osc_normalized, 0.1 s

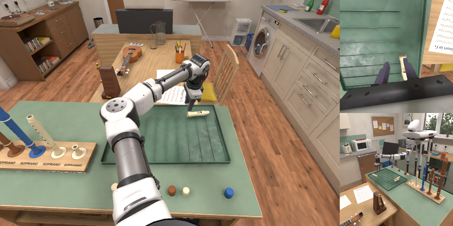R 865 -57 122, 9 10 -99, 96 25 11, 37. Base. Camera 252 4 646, 72 3 -69, 5 -100 0

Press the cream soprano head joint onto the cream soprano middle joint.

[0.065, -0.065, -0.034, 0.077, 0.053, -0.009, 0.32, 0.000, 0.000, 0.000]
